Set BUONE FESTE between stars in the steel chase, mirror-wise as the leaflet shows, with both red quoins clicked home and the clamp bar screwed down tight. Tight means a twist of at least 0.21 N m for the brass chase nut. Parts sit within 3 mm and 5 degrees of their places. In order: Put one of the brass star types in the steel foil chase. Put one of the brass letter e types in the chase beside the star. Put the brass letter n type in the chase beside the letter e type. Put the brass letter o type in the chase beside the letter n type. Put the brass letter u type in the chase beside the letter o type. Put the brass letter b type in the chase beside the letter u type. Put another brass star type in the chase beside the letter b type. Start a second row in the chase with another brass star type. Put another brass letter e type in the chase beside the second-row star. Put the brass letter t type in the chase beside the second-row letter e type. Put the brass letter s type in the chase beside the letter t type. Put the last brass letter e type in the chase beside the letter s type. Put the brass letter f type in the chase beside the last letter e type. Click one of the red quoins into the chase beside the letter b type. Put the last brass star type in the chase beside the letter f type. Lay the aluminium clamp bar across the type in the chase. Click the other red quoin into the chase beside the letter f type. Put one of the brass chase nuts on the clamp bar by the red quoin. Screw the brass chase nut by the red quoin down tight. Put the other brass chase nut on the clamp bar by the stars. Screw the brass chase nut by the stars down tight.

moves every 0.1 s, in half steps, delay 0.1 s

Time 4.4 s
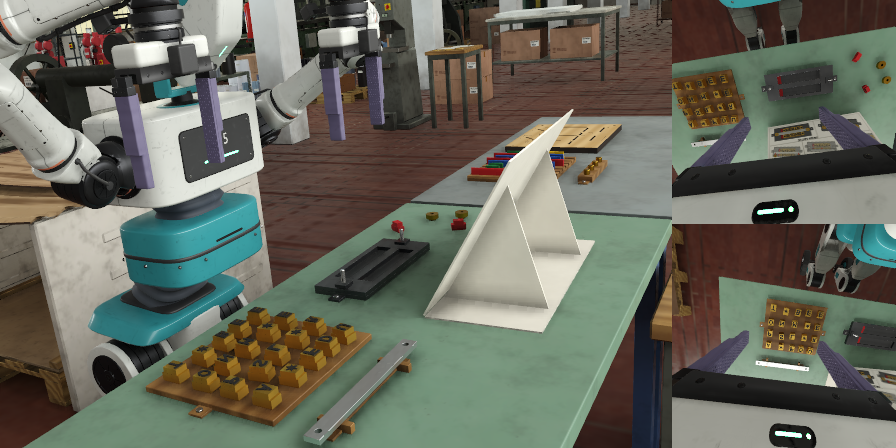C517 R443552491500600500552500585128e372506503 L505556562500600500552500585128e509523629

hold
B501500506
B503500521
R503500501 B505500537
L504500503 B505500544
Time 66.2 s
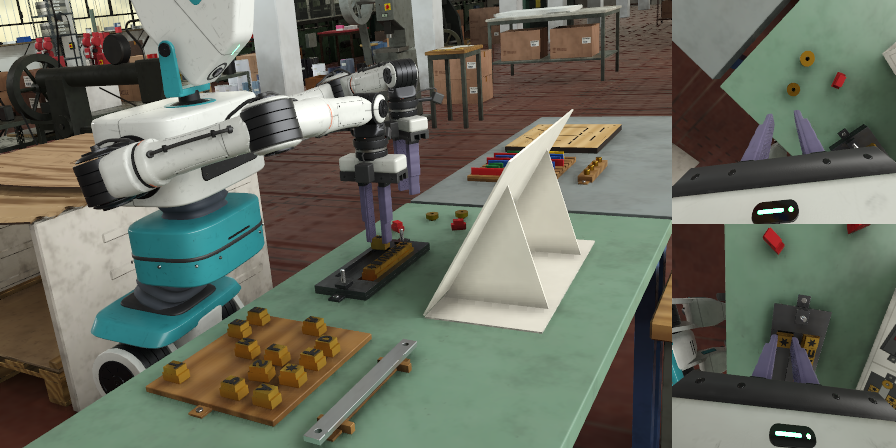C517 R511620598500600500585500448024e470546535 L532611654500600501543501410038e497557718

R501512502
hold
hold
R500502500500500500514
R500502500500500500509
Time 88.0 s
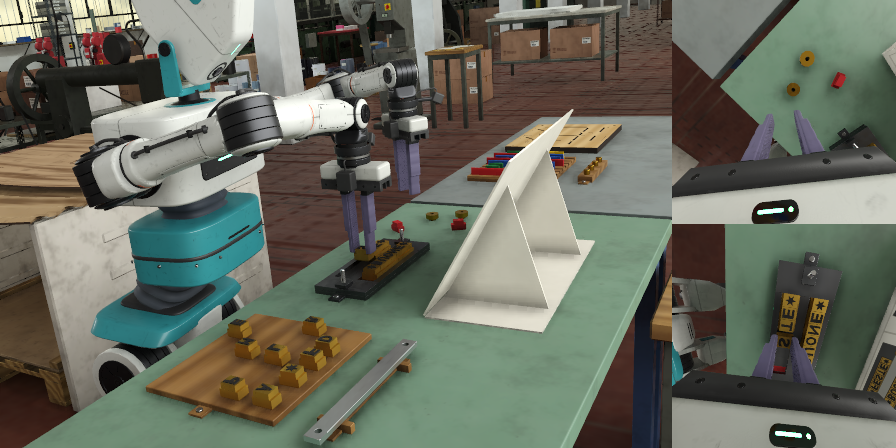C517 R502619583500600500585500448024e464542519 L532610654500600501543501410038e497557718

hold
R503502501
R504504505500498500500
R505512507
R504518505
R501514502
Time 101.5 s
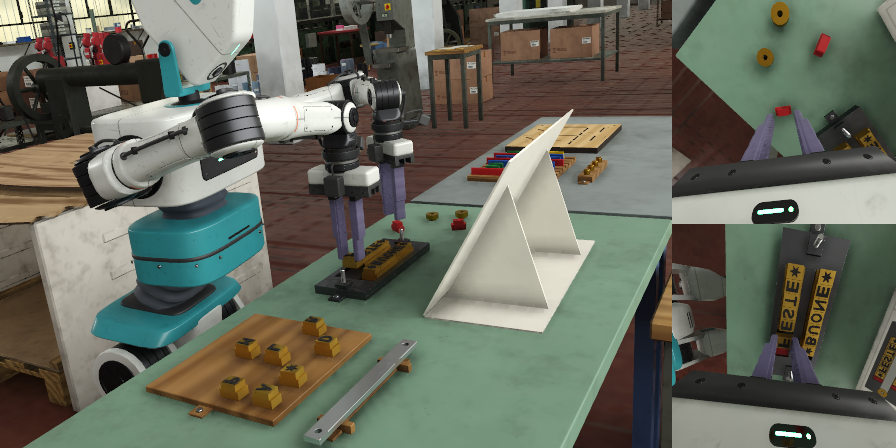C517 R496619574500600500585500448024e458540510 L521619636500600500543500410038e505556710

R500500500
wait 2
R502502504
R505506507500498500500
R505514507
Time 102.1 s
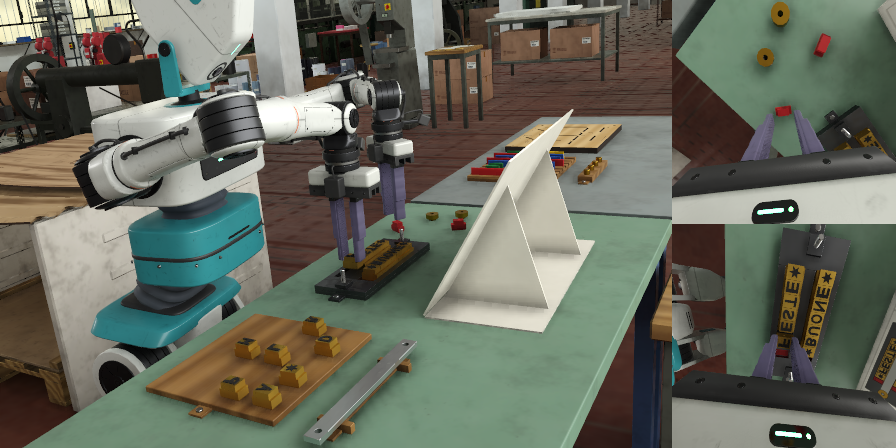C517 R496620575500600500585500448024e458540510 L521619637500600500543500410038e505556710

R504518505
R501512502
R500504500
hold
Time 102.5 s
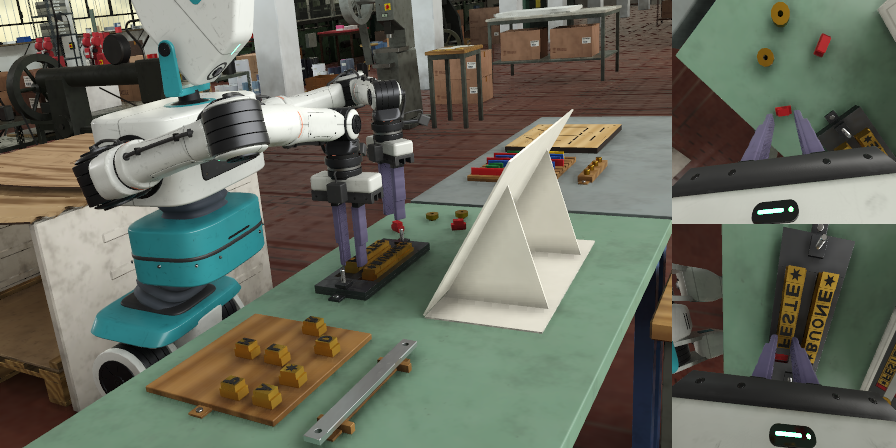C517 R497622575500600500586500449024e460542512 L521619637500600500543500410038e505556710

hold
R500502500500500500514
R500502500500500500509
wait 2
R500488500 L500506500
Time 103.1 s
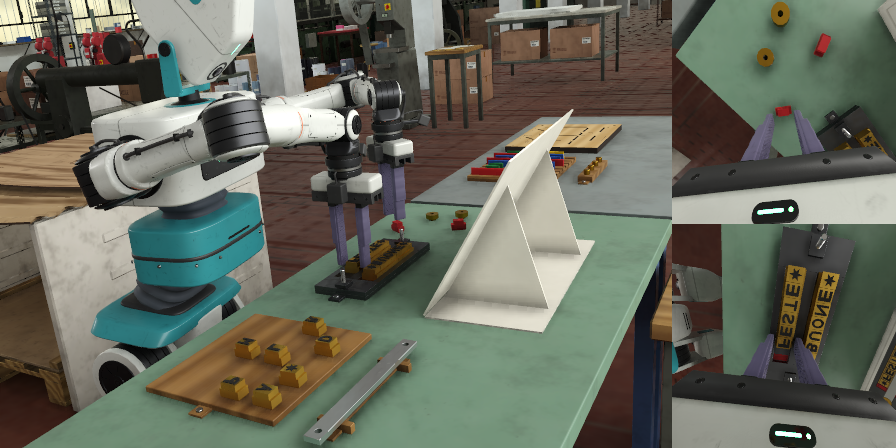C517 R497623575500600500586500449038e460542512 L521619637500600500543500410038e505556710

R499462498 L500518500
R496452476 L500524500
R486460434 L500522500499500498500
R477476403500498500500 L499516498499500498474
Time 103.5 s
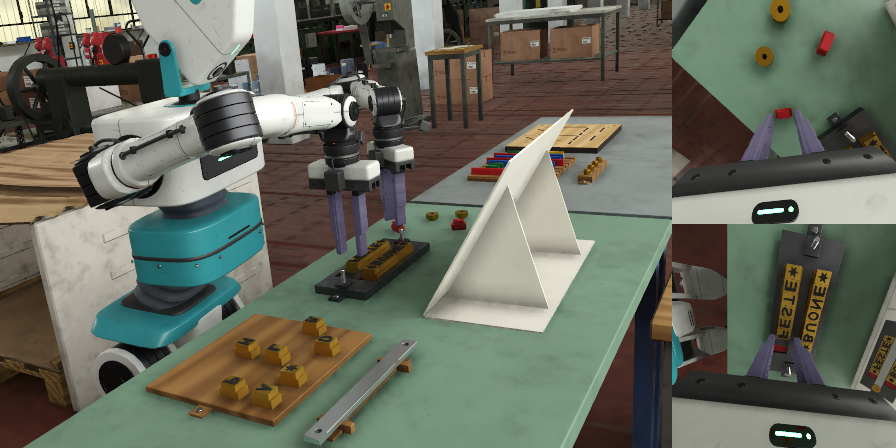C517 R496615571500600500586500449033e458539510 L521623637500600500543500410038e505557710

R474488390e429500421
R475498387e424506426
R474500385e422512433
R473500383498498501500e418516439
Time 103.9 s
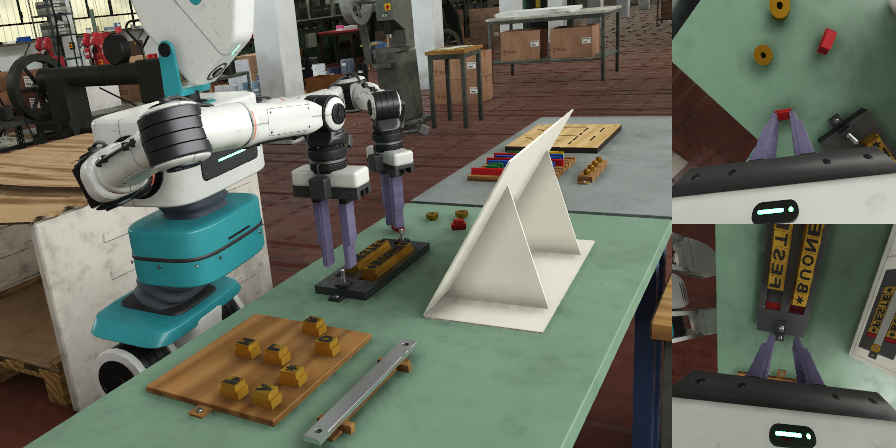C517 R490613547501600500586500449033e442539493 L521625636500600500543500410021e505558710

R472500384e418518447
R472500386e419518456
R474500385498498501500e423516465
R474500385 L500486500
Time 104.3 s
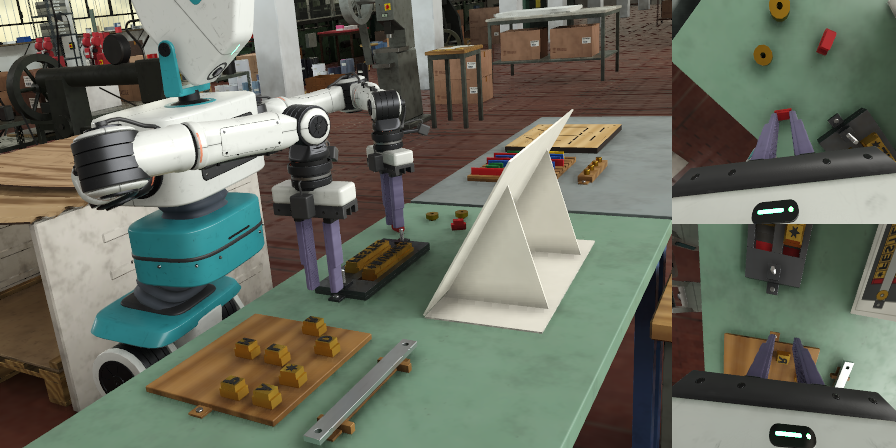C517 R483613518501600500587499451033e418544479 L521624636500600500543500410021e505558710

R474500385 L500462500
R474500385 L502440499500498500500
R472500386498498501500 L502430499501494502500
R475500387 L504442498501474502500
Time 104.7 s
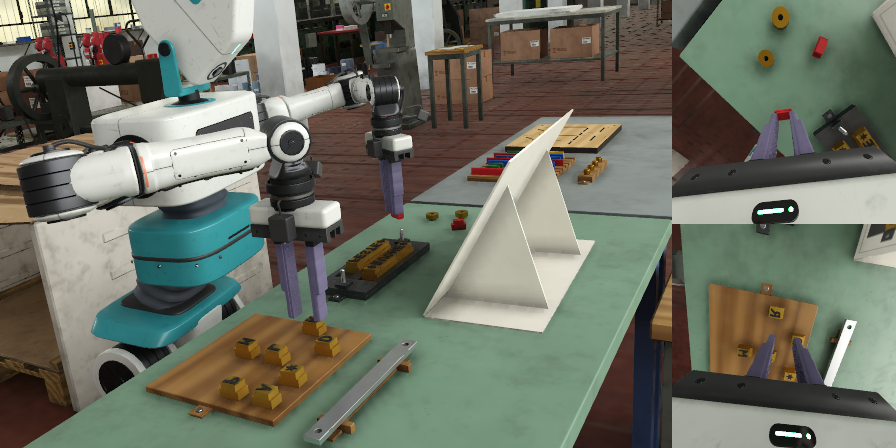C517 R477613496501600500587499451033e407548475 L521615636501600500544499410021e505556710

R475500391 L507472497500442500500e503484492
R480508415498498501500 L509494496500430500500e502488495
R489522453 L507500497500436500500
R499524481 L508500499500454500500
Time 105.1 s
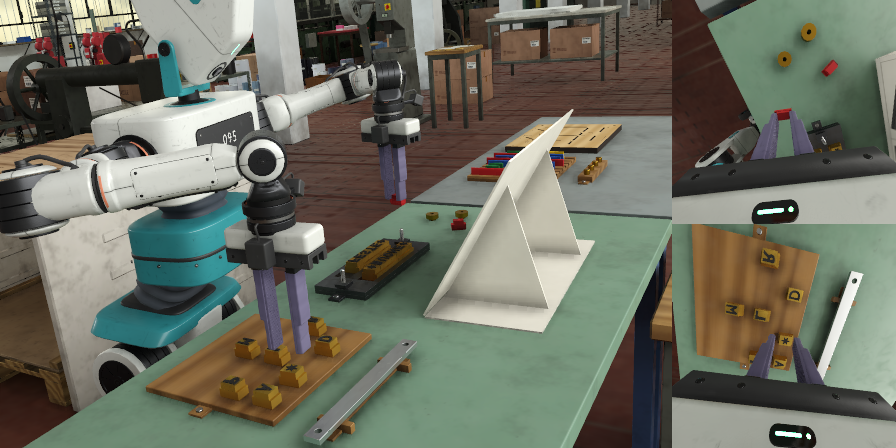C517 R472615474501600500588500453033e397553474 L523609636500600500580500440021e505552708

R500514494 L504500500500478500500
hold
hold
hold
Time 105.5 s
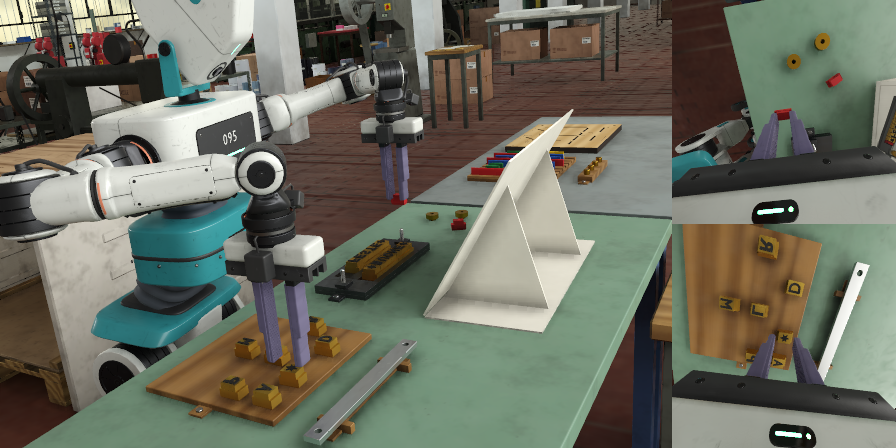C517 R472617474500600500588499453033e397553474 L524609636500600500585500448021e506552708

R503520501500502500500
R503536501503504501482
R500528500
hold
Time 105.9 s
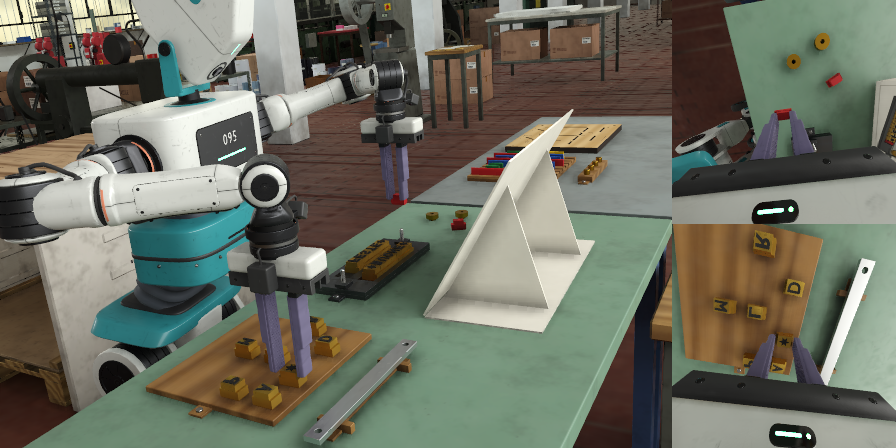C517 R472622474500600501587501451033e397554474 L524609636500600500585500448021e505552708

hold
hold
hold
R500496500
R500474500
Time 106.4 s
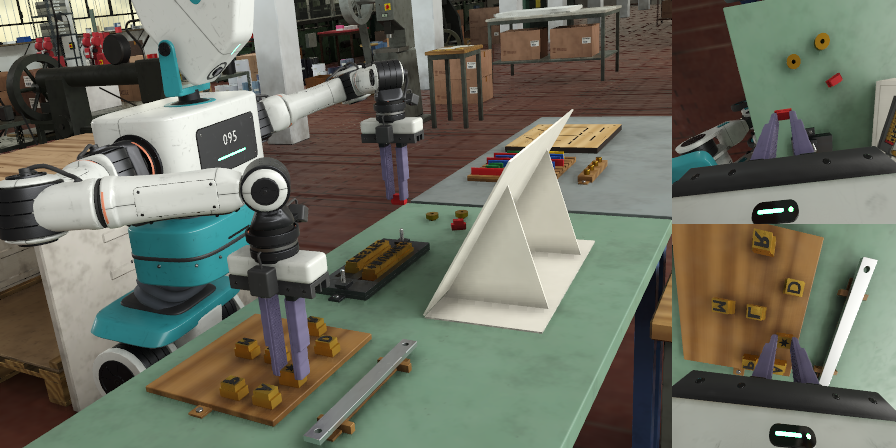C517 R472622474500600501587500451024e397555473 L524609636500600500585500448021e506552708

R502450506e499480503
R508442536
R513450568
R519472594
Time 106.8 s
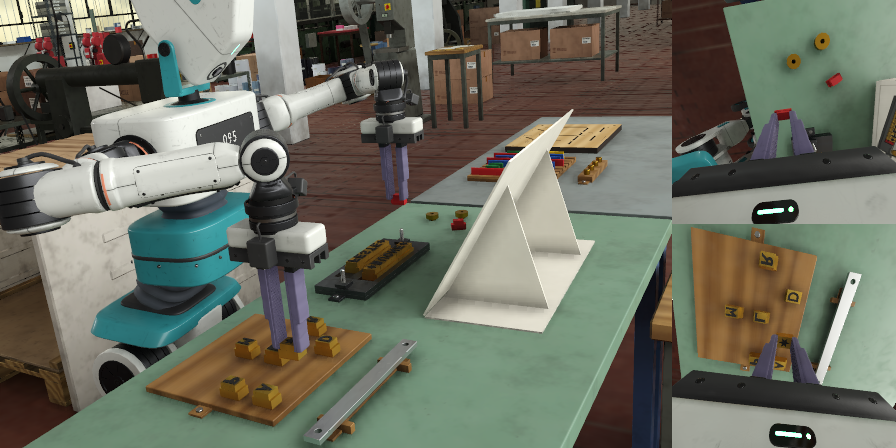C517 R474611481500600500587500451024e399550474 L524609636500600500585500448021e506552708

R524490609500502500500
R524498616e550480510
R524500616e556472516
R524500616
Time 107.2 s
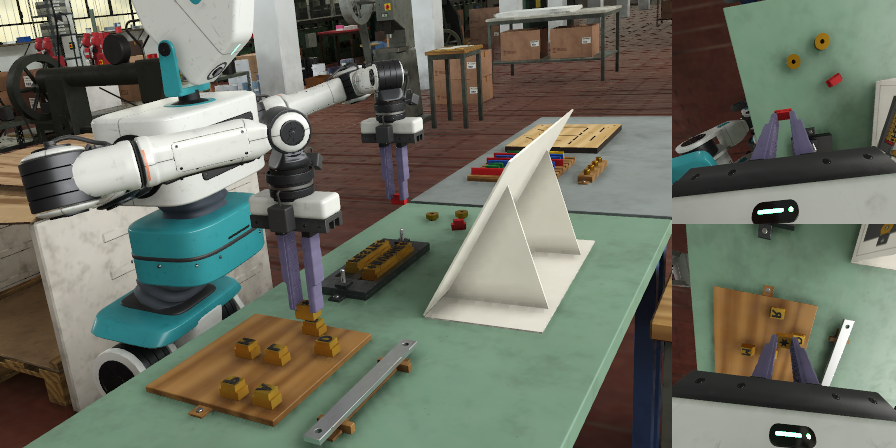C517 R479610503500600500587500450024e407547475 L524609636500600500585500448021e506552708

R524500616502502499500
R524500616
R524500616
R525500617
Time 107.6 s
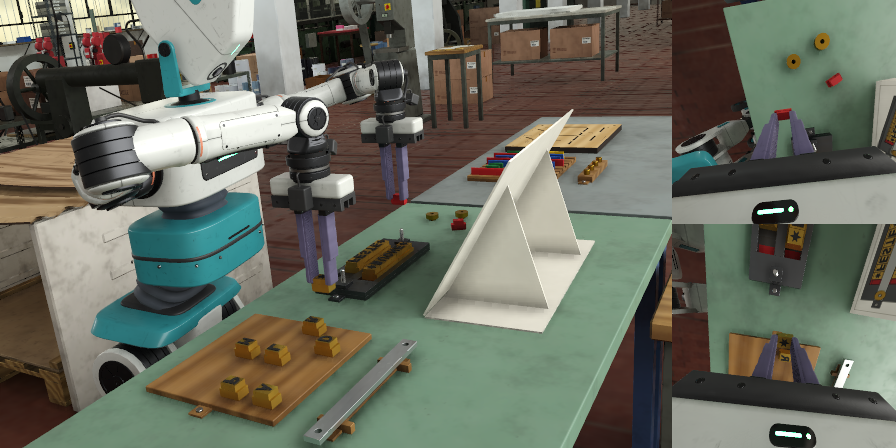C517 R484610529500600500586500449024e423542481 L524609636500600500585500448021e506553708

R524500616500502500500e582476557
R524498616e579474565
R523502614e574482569
R521514604
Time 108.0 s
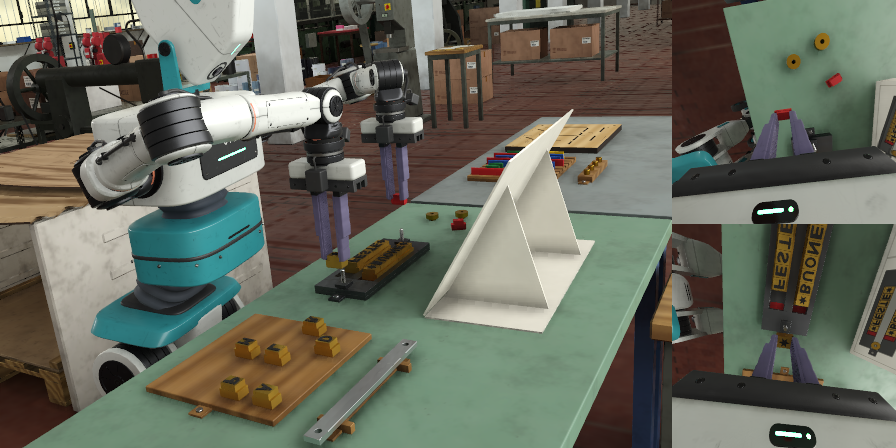C517 R490610555499600499586500449024e442537494 L524609636500600500585500448021e506552708

R518530586501502497500
R511538547
R504540514502500499500
R502526499 L499500498
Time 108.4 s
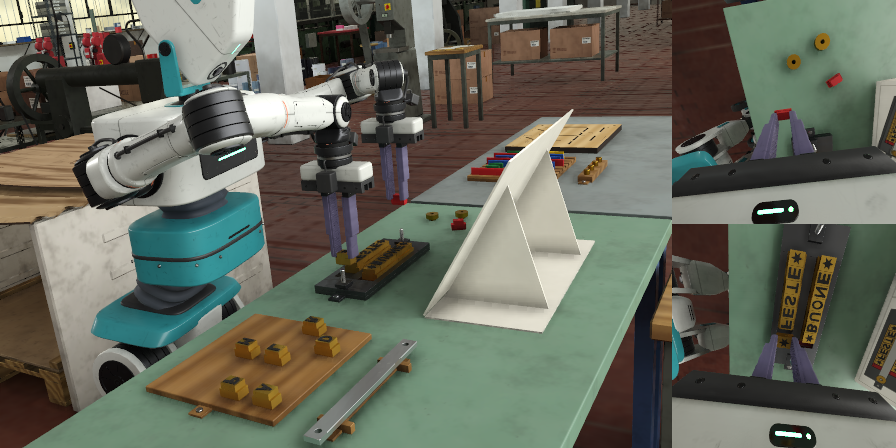C517 R493617570500600499585499448024e455538506 L524609636500600500585500448021e506552708

R501510497
hold
hold
hold
R502502504
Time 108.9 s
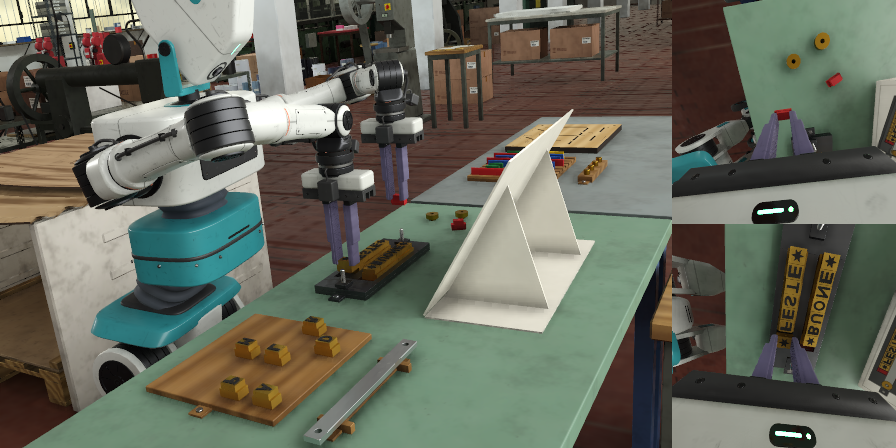C517 R493619569500600500585500448024e455540506 L523609635500600500585500448021e506552708

R502506506
R504514505
R504518505
R502512504
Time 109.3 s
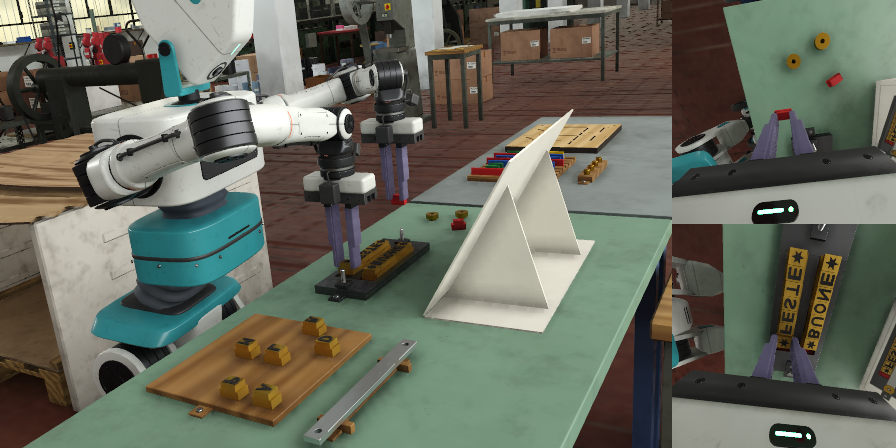C517 R494621570500600500585500448024e456541507 L523609636500600500585500448021e506552708

hold
hold
R500502500500502500515
R500502500500502500509
hold
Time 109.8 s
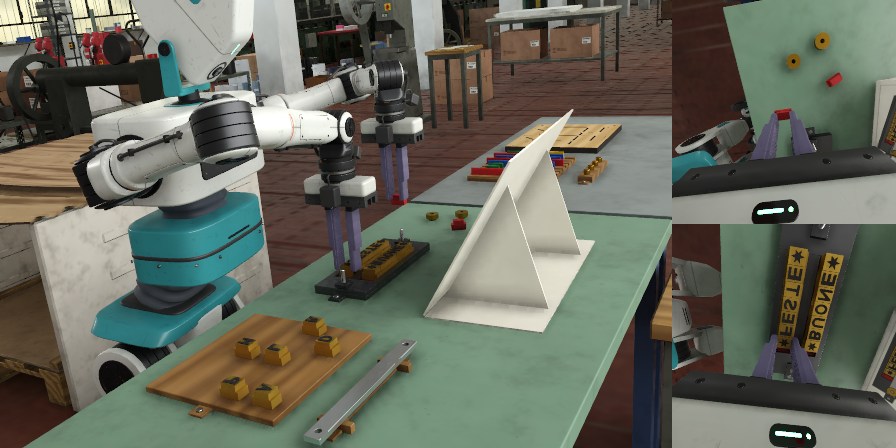C517 R494622571500600500585500447024e457541507 L523609635500600500585500448021e506552708

hold
hold
R500500500
R500484500 L496500486
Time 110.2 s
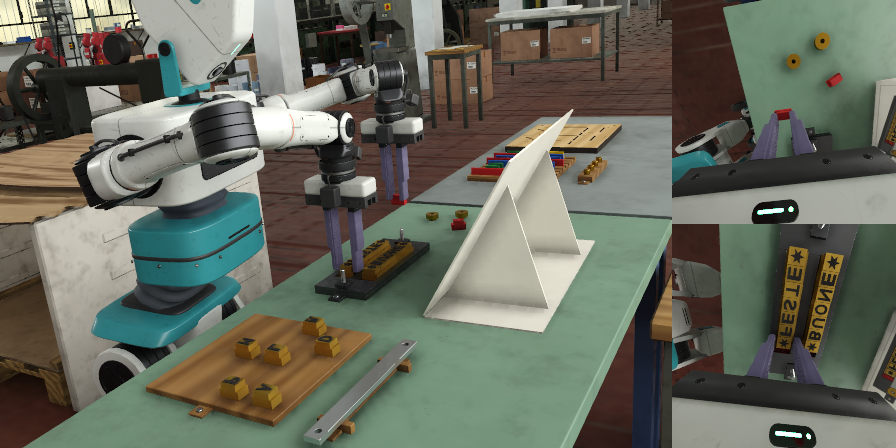C517 R494623571500600500585500447033e457542507 L523609636500600500585500448021e506552708

R501456497 L488500462
R500446468500500500505 L481500432
R496460422 L472500406e544480419
R493478388 L467500390e545476399
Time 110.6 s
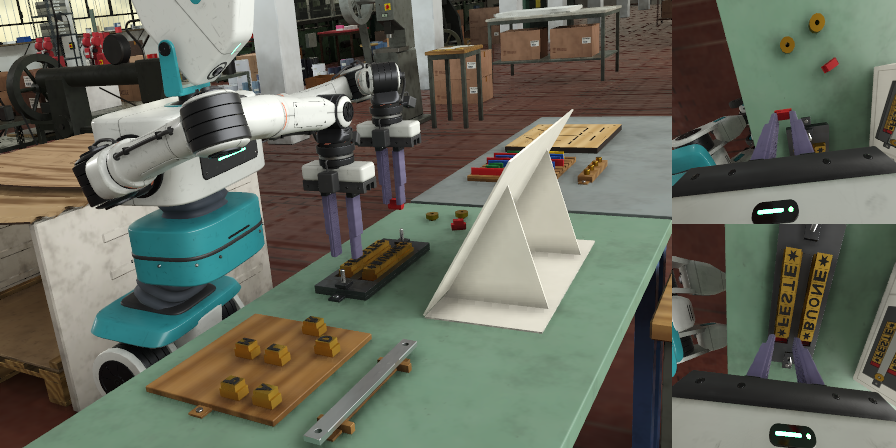C517 R494614566500600500585500447033e454538505 L520609625500600500585500448021e510551701

R489492375 L467498384e539478391
R490500372 L467498384e531482386
R490500372 L467500384e521486383
R490500372 L467500384e511488385
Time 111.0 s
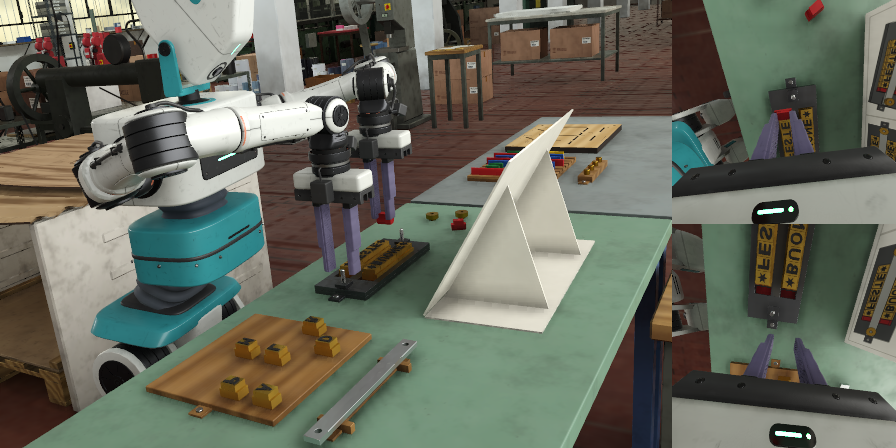C517 R491612538500600500585500447038e438540489 L513609599500600501585500448021e519546677

R492500371 L466500386e501490387
R492500371 L465500385e492494386
R490500372 L467502384e483498386
R492500371 L472510395e477504397
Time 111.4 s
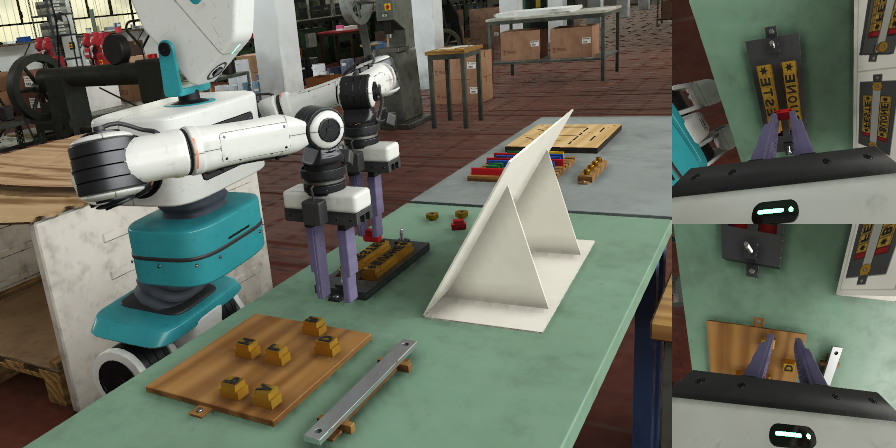C517 R489612509500600501585500447038e422545480 L505609573500600501585500448021e519544650

R492500371 L477528412e477516414
R491500374499498498500 L487540443e487522447
R491500374 L500544478e499524481
R492500371498500501500 L504536500e505518502
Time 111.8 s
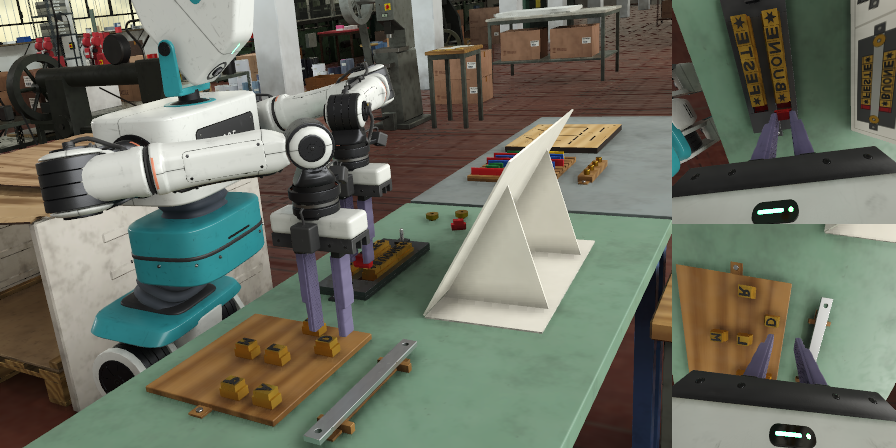C517 R487612480501600501585500448038e412548476 L500615557500600501585500448021e514546631

R493500373 L504520505
R494504375
R493508379
R497520408 L500500500
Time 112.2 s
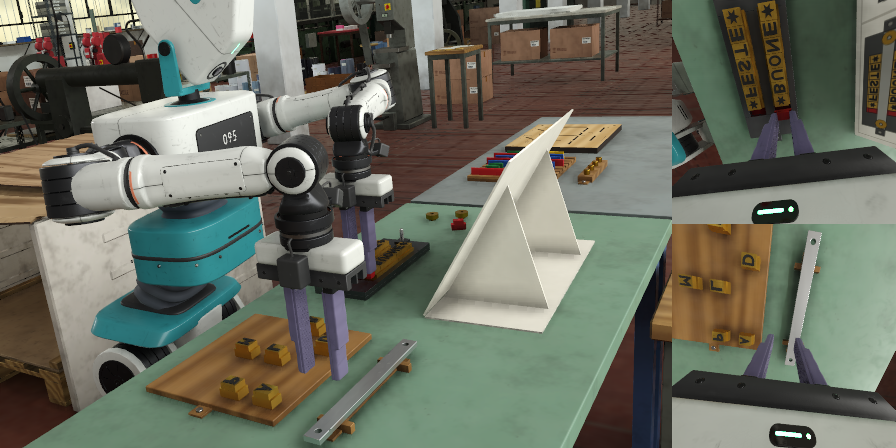C517 R484613452500600502585501448038e413550476 L500619557500600500585500448021e515549631

R501538456
R504538488
R504520498
hold
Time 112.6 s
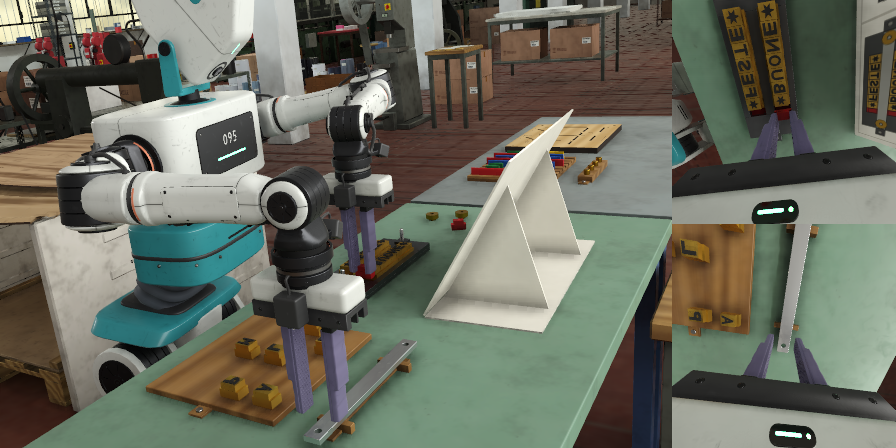C517 R484620443500600501585500448038e417553476 L501619557500600500585500448021e515549631

hold
hold
hold
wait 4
L504502505
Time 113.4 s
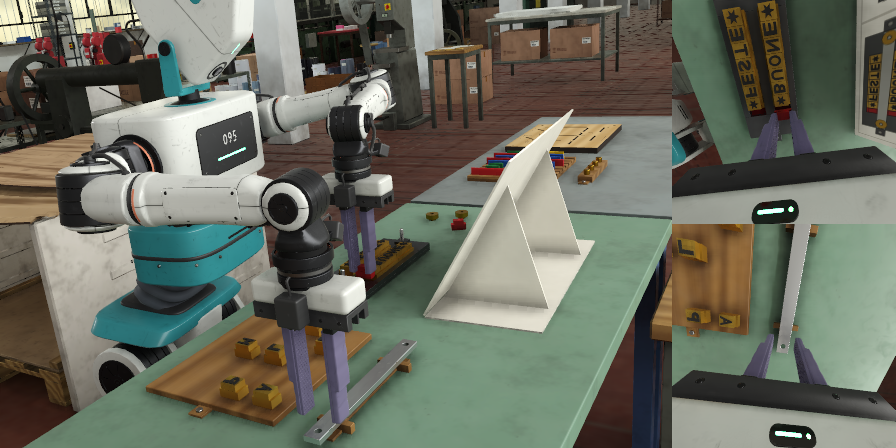C517 R484620443500600500585500448038e416553476 L500619557500600500585500448021e515549631

L506506510500502500500
L503514507
L501518502
L500516500
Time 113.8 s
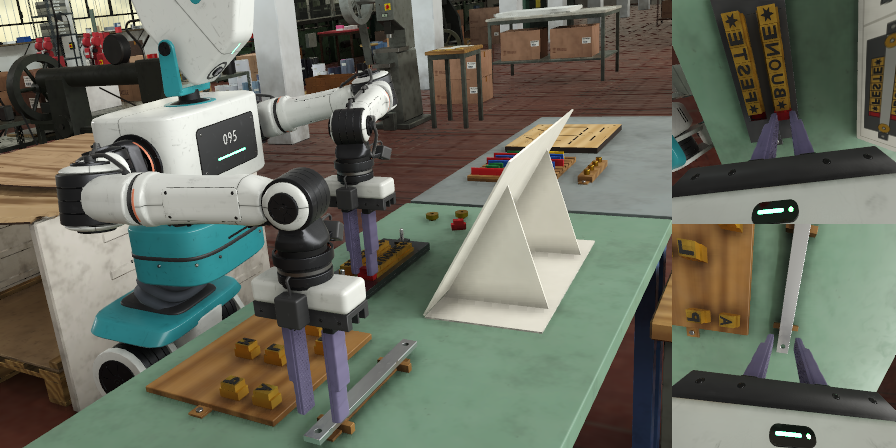C517 R484620443500600500585500448038e416553476 L501621559500600500585500447021e516550633

L500514500
L500510500
hold
L502508499500500500500
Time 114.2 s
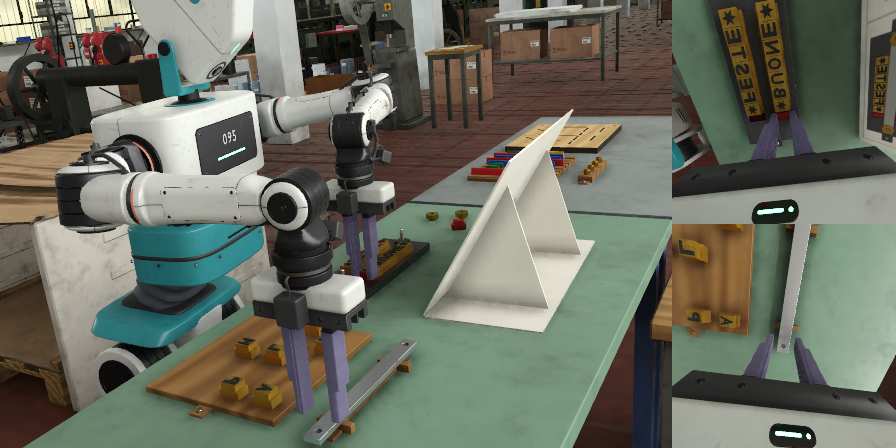C517 R484620443500600500585500448038e416553476 L501623559500600500585500447021e516551632

hold
hold
L502502499
L502498499
L502496499
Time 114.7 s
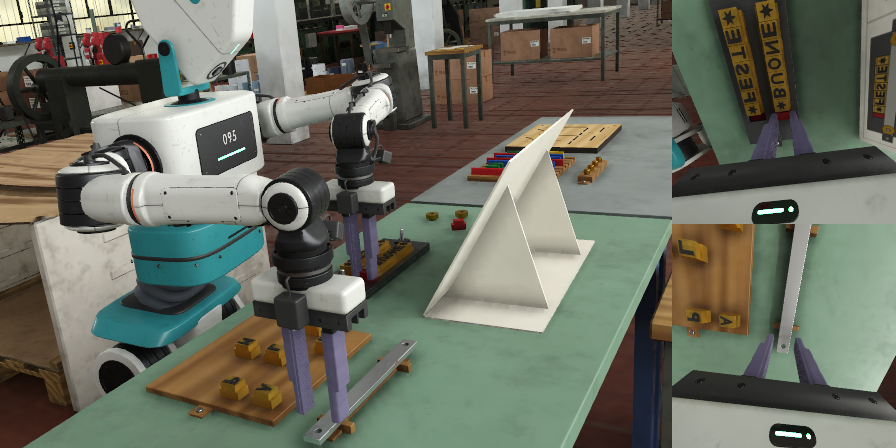C517 R484620443500600500585500448038e416553476 L501623559500600500585500447021e516551632

hold
hold
R500520500 L502498499
R499538498498500501476 L502500499500500500514
R499528498 L502502499500500500510
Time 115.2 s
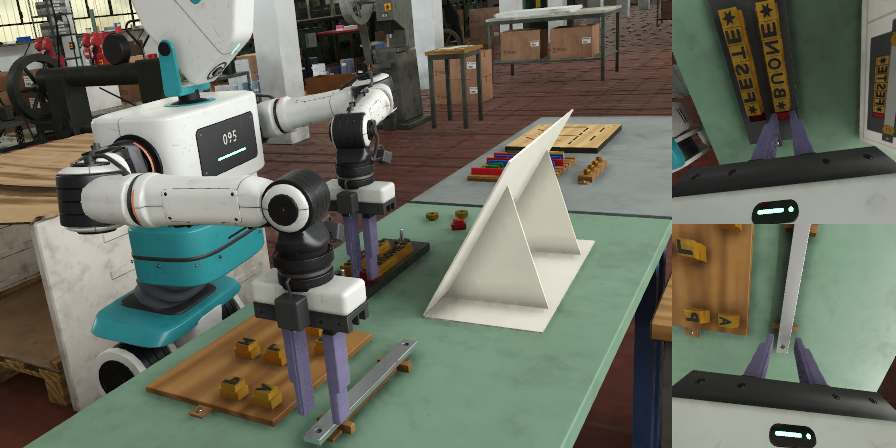C517 R484621443500600500585500448038e417554476 L501623559500600500585500447021e516551632

R500510500500500500500
R500500500
L498500501
hold
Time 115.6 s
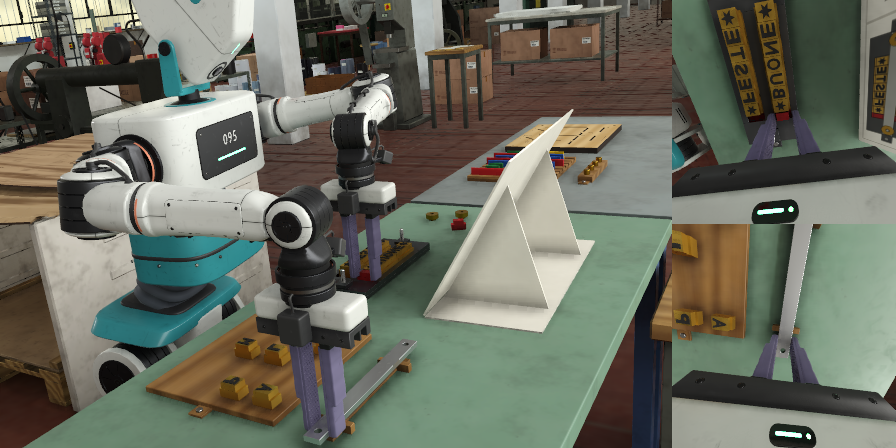C517 R484625443500600500585500448023e416555476 L501623559500600500585500447031e516551632

R500496500 L498496501
R500478500 L500476500
R500456504e499476503 L505454507500498500507
R500442526 L525452535500492500500e507470538
R499442555 L548462564500486500500
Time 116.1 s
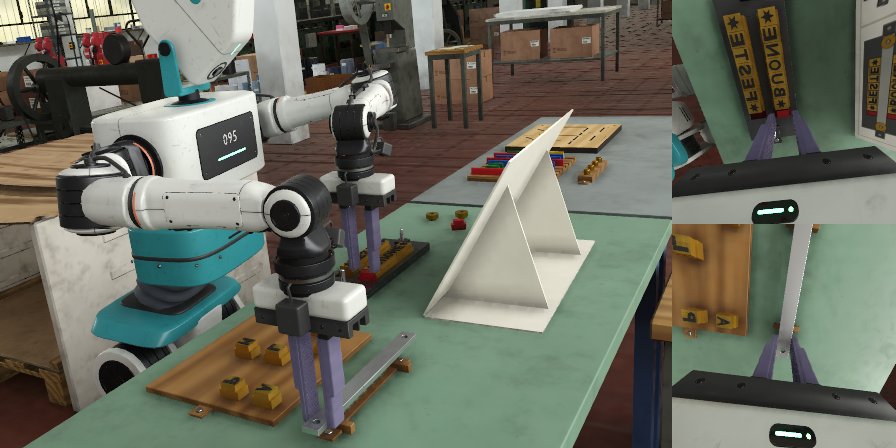C517 R484620443500600499585500448023e416553476 L502618559500600500585500448031e516549633

R498464583 L565480584500484500500
R496488601 L568494591500482500500
R497500603 L571500594500480500500e511502595
R496500595 L571500594502480499500e504500594
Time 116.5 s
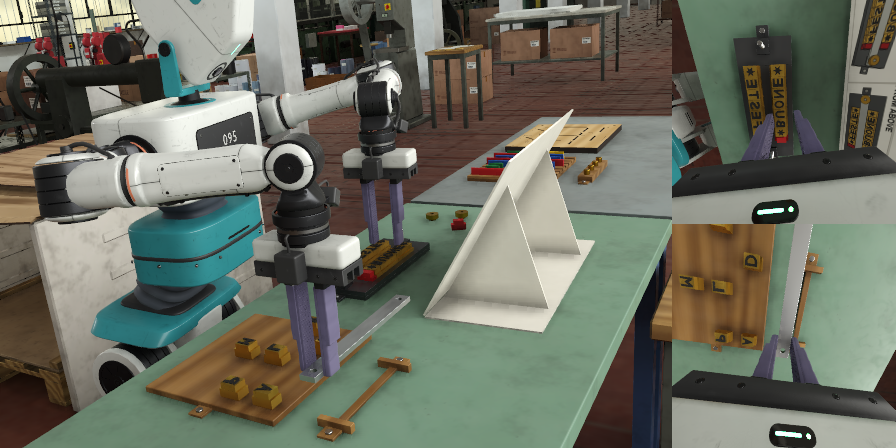C517 R483613463500600498585499448023e409549475 L517612579500600499592500460038e520546657

R496500573 L571500594502480499500e499506587
R498500548 L571500592503480501500e494506580
R501500523 L571502594503480501500e490508576
R501500508 L571500594502480499500e487508573
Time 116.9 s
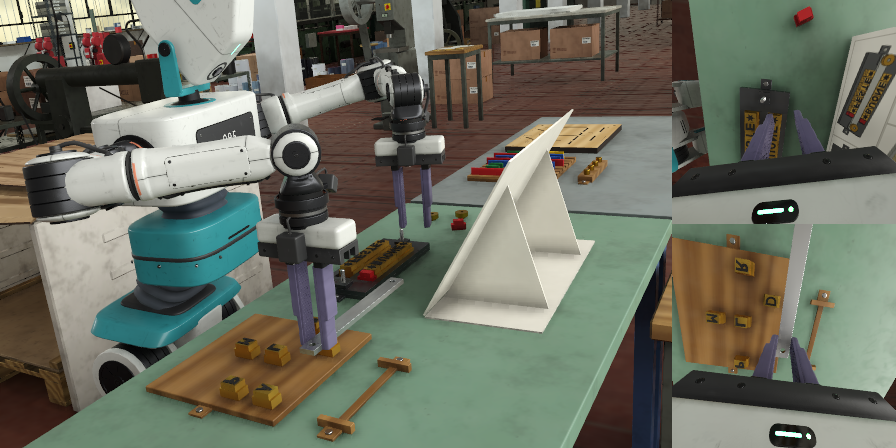C517 R483613477500600499585500448023e408549475 L533612599500600500597500475038e519548676

L571500594502480499500e484510567
R500500500502500499500 L571500592500480500500e483510559
L566506587500482500500e484510550
L558514578502484499500e486508538
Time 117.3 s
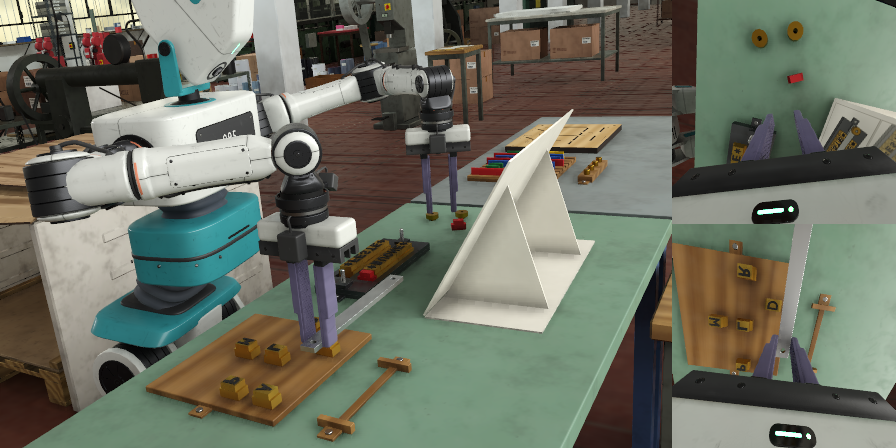C517 R483613477500600500585500448023e408549475 L547613618499600499599501488038e517550686

L535528548502490499500
L513536516
L503526501
hold
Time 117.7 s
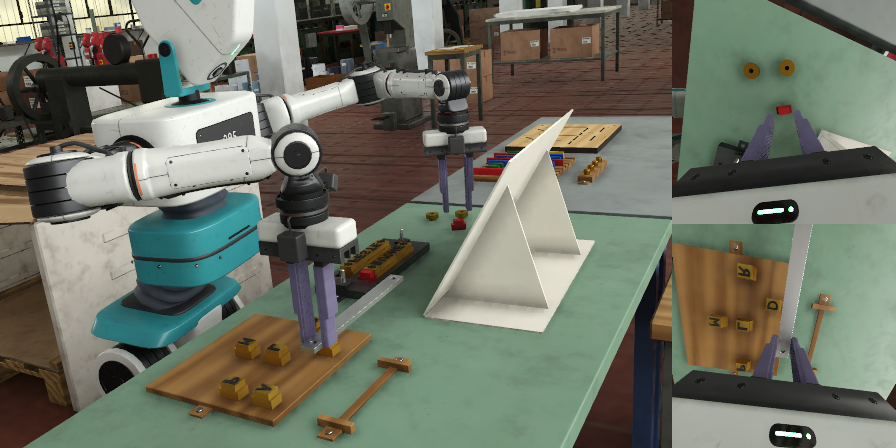C517 R483613477500600500585500448023e408549475 L555619629499600500600501496038e515553692

hold
L499500498
hold
hold
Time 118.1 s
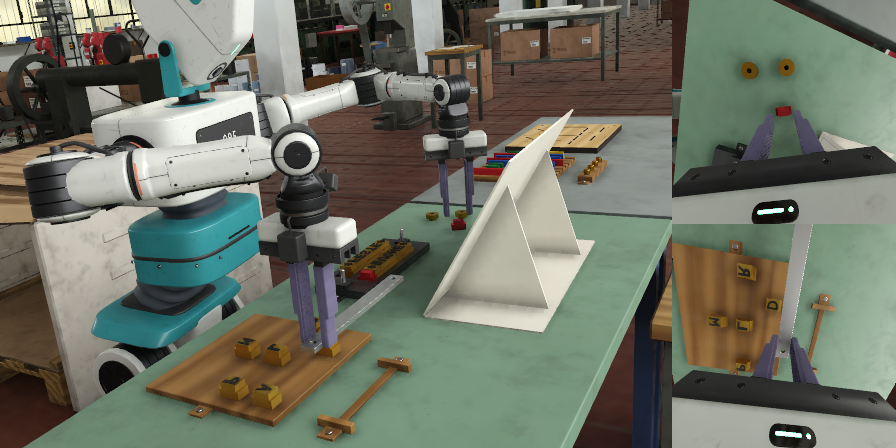C517 R483613477500600500585500448023e408549475 L555619628500600500600500496038e515553692

L500512500
L500524500
L500526500499502498500
L500520500499502498474
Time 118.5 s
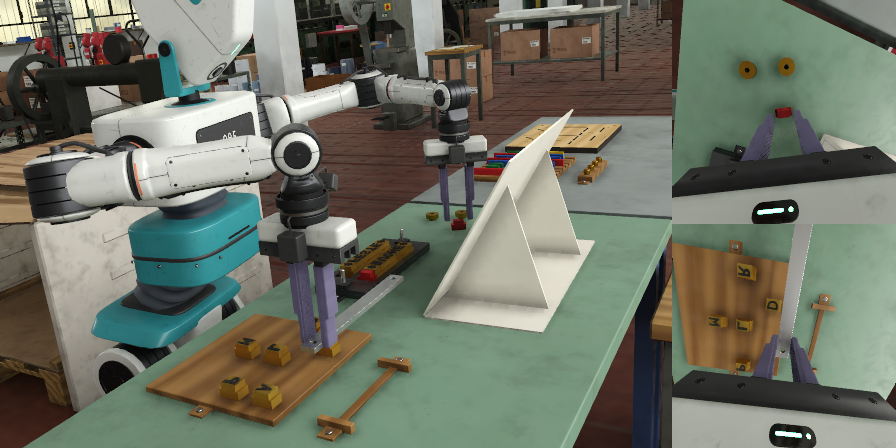C517 R483613477500600500585500448023e408549475 L555623628500600500600500495038e515555692

R500498500 L500510500
hold
hold
hold
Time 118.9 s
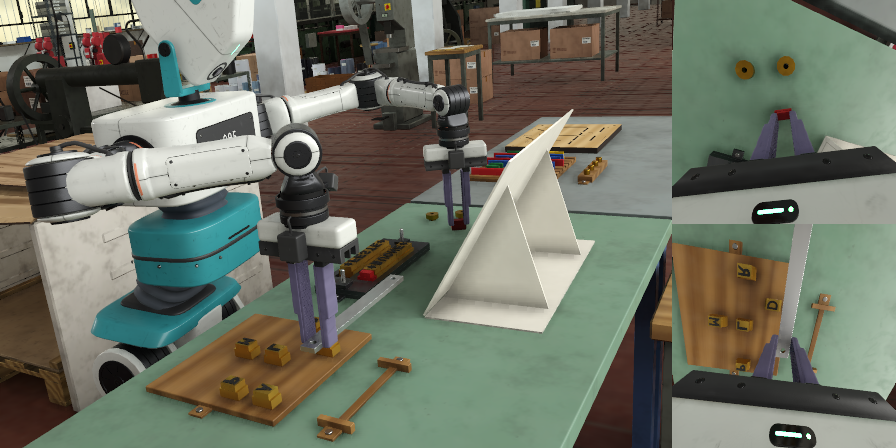C517 R483613477500600500585500448023e408549475 L555624628500600500600500495021e515555692

hold
L500496500
L500474500
L497450497
L485432485502504499500
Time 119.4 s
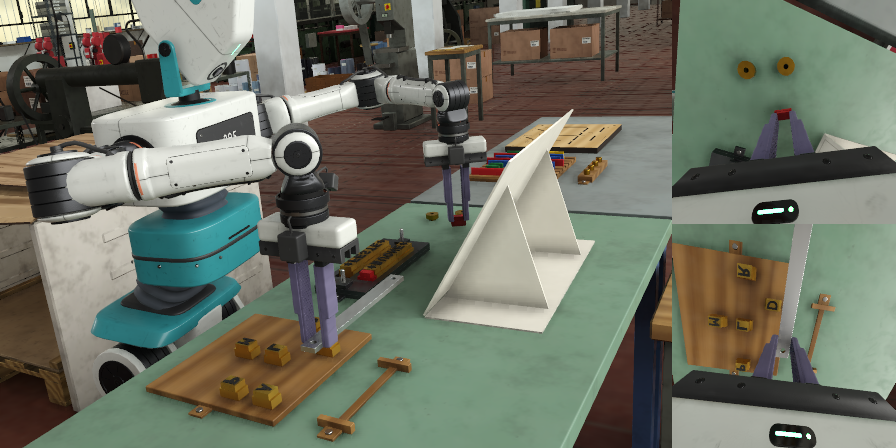C517 R483613477500600500585500448023e408549475 L555619628501600500600499495021e515553692

L467428466503508501500
L444454443501512502500e506474474
L426486425500516500500e510480466
L416500418500518500500e512484456
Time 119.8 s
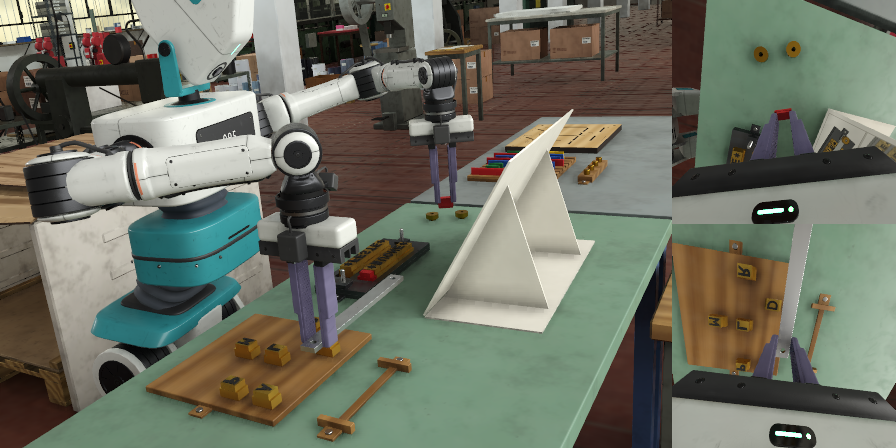C517 R483613477500600500585500448023e408549475 L543609617501600500599499486021e516548686

L415500416499518503500
L415500416499518503500
L416500418498518501500
L418500417498518501500
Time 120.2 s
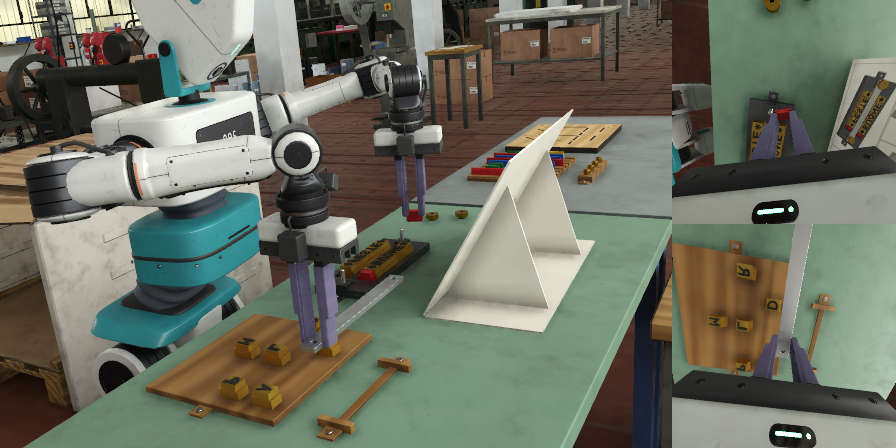C517 R483613477500600500585500448023e408549475 L525609598501600500596499472021e519546673

L418500417501518502500e505486418
L415500416501518502500e499484414
L415500416498518501500e494488412
L418500417498518501500e489492410
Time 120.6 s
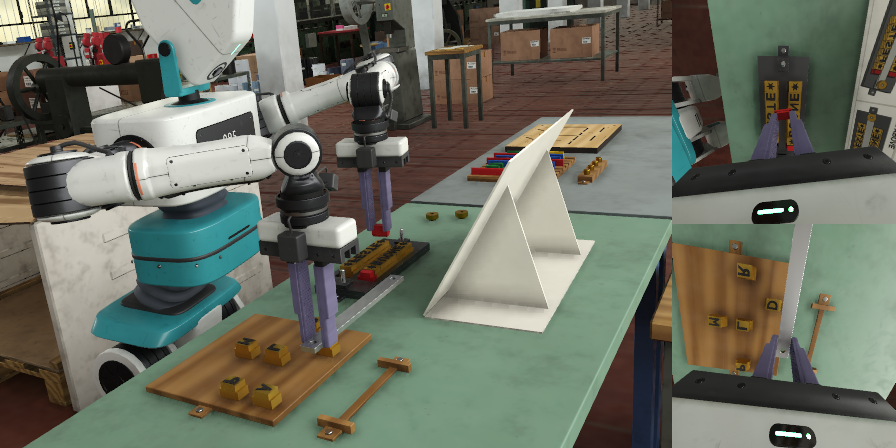C517 R483613477500600500585500448023e408549475 L508609582500600501592500461021e520543658

L421502418498518501500e482494410
L430520431498516501500
L447536450498512501500
L473544477498508501500
